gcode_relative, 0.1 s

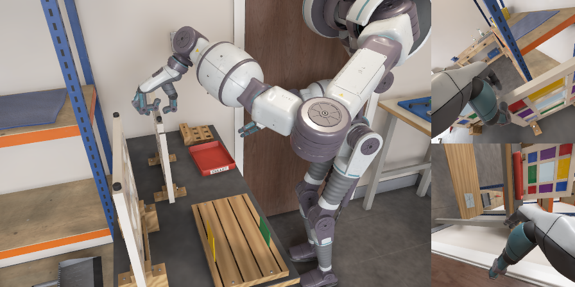R 300 -269 -19, 37 -63 -69, 86 52 -1, 119, tips 21 -14 152, 30 130 154, 6 130 154. L 727 174 322, 5 0 -100, -99 -13 -5, 22, tips 23 -29 133, 25 -88 136, 8 -54 93. Base. Camera 643 1110 774, -9 -85 -53, -99 13 -4

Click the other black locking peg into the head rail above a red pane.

T2 G91 G1 X-0.1 Y-0.5 Z-3.4 A0.0 B0.0 C0.0 S20.9
